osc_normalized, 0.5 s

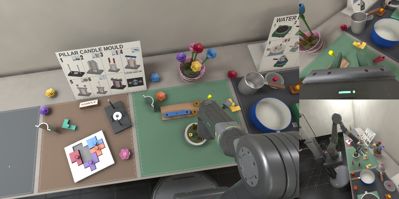R 517 -143 942, 52 -54 -67, -72 -69 -1, 46. Base. Camera 276 182 1775, 36 -1 -93, -14 -99 -4

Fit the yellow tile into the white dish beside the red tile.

[0.108, -0.525, -0.288, 0.025, 0.030, -0.336, 0.17, 0.000, 0.000, 0.000]
